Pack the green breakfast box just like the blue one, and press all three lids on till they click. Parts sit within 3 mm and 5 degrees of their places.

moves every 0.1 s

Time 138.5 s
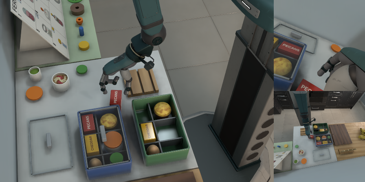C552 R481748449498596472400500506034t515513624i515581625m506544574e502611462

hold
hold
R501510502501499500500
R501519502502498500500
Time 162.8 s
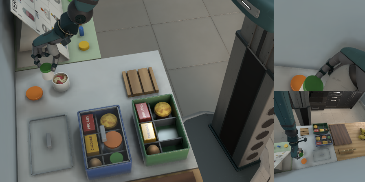C552 R427736464492595470404501528021t517521624i517569625m506545563e499609480

R537500460500492499500
R538500461500492499500
R539501462500491499500
R540500463500491499500
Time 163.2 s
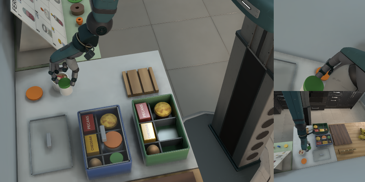C552 R444736448497595470401501516021t516521624i517569625m506545563e502604470

R541500465500491499500
R542500466500491499500
R544500468500491499500
R545500470500491499500t503527492i502475492
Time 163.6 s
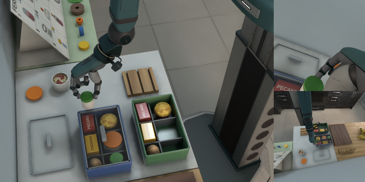C552 R462736434501596471400502502021t516521624i517569625m506545563e506600460

R547500472500491499500
R548500473500490499500
R548501474500490499500
R548501475500490499500
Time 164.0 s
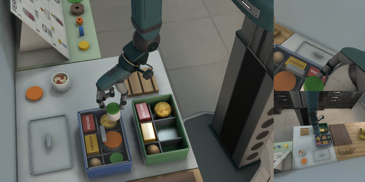C552 R483736423507596471401503487021t517522624i515570625m506545563e511598449

R549500476500489499500
R549500476500488500500
R549500476500488500500
R549500476500488499500
